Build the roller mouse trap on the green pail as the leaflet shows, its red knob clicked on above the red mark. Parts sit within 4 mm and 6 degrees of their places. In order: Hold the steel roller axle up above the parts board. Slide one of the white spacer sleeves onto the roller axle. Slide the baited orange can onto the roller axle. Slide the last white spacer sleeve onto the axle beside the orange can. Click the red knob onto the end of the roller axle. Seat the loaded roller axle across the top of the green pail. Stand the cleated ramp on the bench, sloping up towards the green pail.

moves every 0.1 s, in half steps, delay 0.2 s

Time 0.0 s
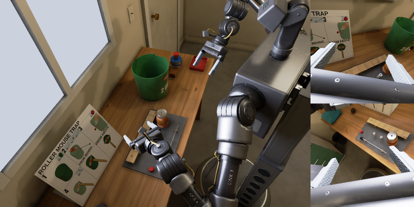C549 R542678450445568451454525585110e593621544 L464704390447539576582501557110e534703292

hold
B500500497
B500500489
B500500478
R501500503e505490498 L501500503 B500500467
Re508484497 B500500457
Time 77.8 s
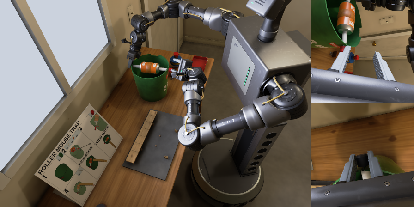C549 R441735533462592493526518595025e516662573 L511706497452531582526416547050e524705377

hold
L499500502
L501500503
L501500503
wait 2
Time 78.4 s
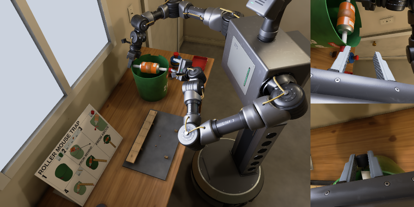C549 R441735533462592493526518595025e516662573 L511706497452531582526416547050e524705378

R499504502
R499506502502500501525
hold
hold
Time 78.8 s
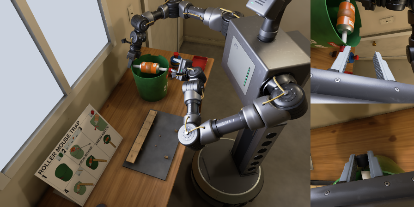C549 R441735533462592493526518595025e516662573 L511706497452531582526416547050e524705378

hold
hold
hold
R502494501 L502498496500500500540
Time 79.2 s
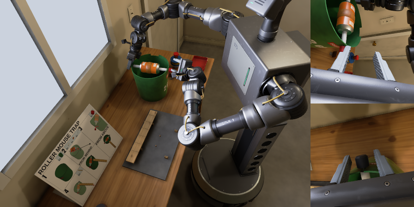C549 R441736534462592493525517595050e516662573 L510707497452531582526416547050e524705378

R506486502 L499502487500500500540
R510474502498502499535 L495504470500500500540
R518450499497504497500 L494510443500500500540
R523432497495510496500 L491512418500500500540
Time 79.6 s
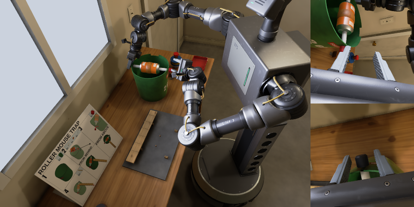C549 R442735534462592493526517595050e516662574 L510706496452531582526416547052e524705377

R522420490492518492500e502452501 L491514403500500500529
R520424483489526489500e496438494 L491514398
R516434472486532487500e489438485 L491514398
R515448465486534487500e487442479 L489516399
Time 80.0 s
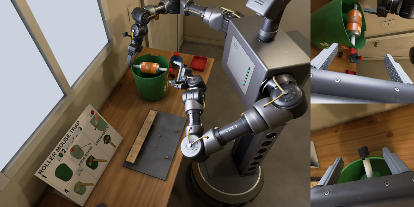C549 R446721533465593492535521591085e517652575 L509709479452531582526416547110e528706356

R513460453484534487500e483448473 L489516399
R515474444484534487500e484450471 L489516399
R515488435484534487500e478460465 L490514400
R514498426484534487500e475468461 L490514400
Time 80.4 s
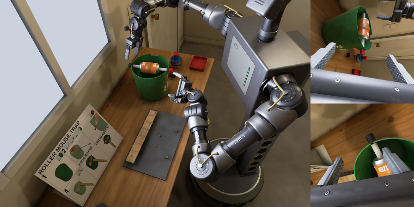C549 R449711527470595490554525580085e515644572 L507712461452531582526416547110e534704340

R513510419484534487500e472486460 L490514402
R514522412484534487500e467502455 L489516399
R511532409484534487500 L488516401
R512538405484532487500 L489516399
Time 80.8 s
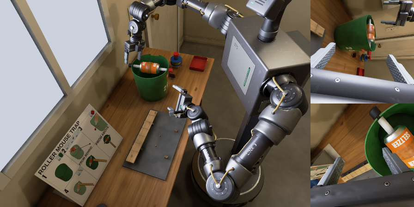C549 R452711510477596486576527559085e509638562 L504715439452531582526416547110e549699316

R511544403485532489500 L490516402
R511550403485532489500 L492514412
R510554404485530489500 L494510432
R510556406485530489500 L495508455
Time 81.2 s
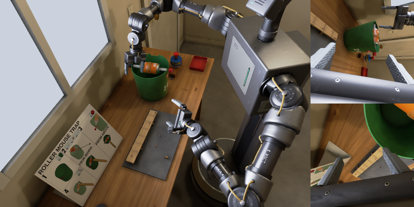C549 R454718493481596481588525539085e503642554 L502718421452531582526416547110e560695305

R509560408487528490500 L497504477
R510562411487528490500
R510564411487528490500
R511566409485528489500
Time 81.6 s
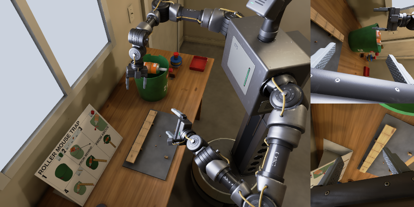C549 R456731471484595475597520515085e495654540 L501720410452531582526416547110e568691300

R510566411487528490500
R509568413487528490500
R508570414487528490500
R509572417487528490500
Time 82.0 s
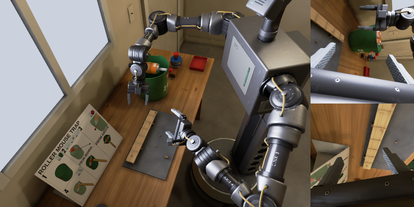C549 R458745453486594469599513493085e492667527 L501720410452531582526416547110e568691300

R510570421486528492500
R510568426486528492500
R506552444490522493500e507542457
R503534462493514495500
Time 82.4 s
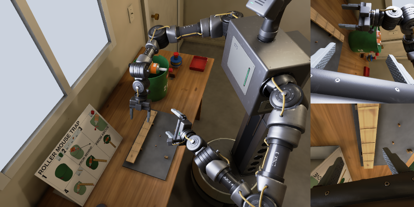C549 R459758438486592464597505476085e493677517 L501720410452531582526416547110e568691300

R501516483496506498500
hold
hold
hold
